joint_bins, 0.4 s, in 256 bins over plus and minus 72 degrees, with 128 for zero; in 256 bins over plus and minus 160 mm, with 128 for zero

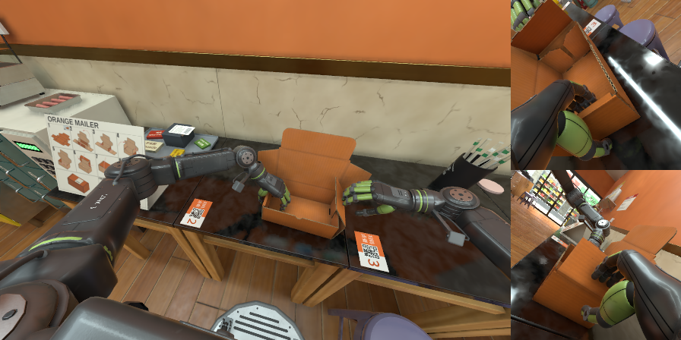R joints 43 58 -48 85 141 -68 -86, 459 -206 102, 5 60 -80, 6 79 61, 47, tips 15 16 124, 21 76 125, 4 80 125, -13 78 122, -28 80 110. L joints 71 32 -85 85 104 -56 -52, 470 42 17, 0 -2 -100, 8 100 -2, 56, tips 15 -11 124, 21 -83 125, 4 -81 125, -13 -82 122, -28 -85 109. Torso joints 338. Base. Camera 100 18 550, 70 17 -70, 23 -97 0

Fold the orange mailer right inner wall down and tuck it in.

137 123 117 137 111 141 144 125 128 128 128 128 128 128 128 127 128 128 128 128 128 128 128 128 128 128 128 128 128 128 154 127 128 129 128 128 128 129 127 128 128 128 128 128 128 128 128 128 128 128
